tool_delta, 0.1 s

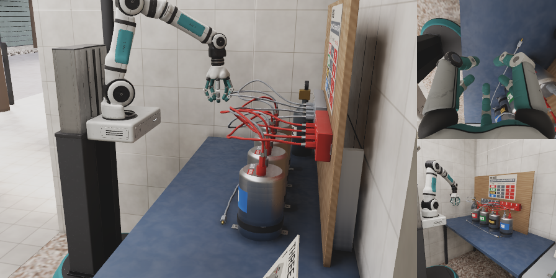R 49 361 1800, 5 100 -2, 53 -4 -85, 54, tips 0 -35 147, 33 -11 146, 20 28 146, -21 28 147, -33 -11 146. Base. Camera 635, 0 29 96, 100 0 0

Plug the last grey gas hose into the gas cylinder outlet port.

R503503531501495499499t500499500i500500500m500500500r500500500l500500500
